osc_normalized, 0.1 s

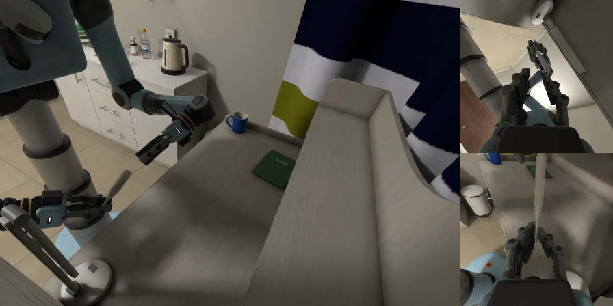R 321 -54 134, 48 77 -41, 88 -45 19, 0. L 345 68 229, -29 -86 -42, 63 -50 59, 26. Camera 719 -240 644, -28 72 -63, 89 45 12

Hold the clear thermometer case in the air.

[-0.004, -0.001, 0.006, -0.053, -0.012, 0.022, 1.00, -0.007, 0.003, 0.001, 0.007, -0.104, -0.018, 0.54]
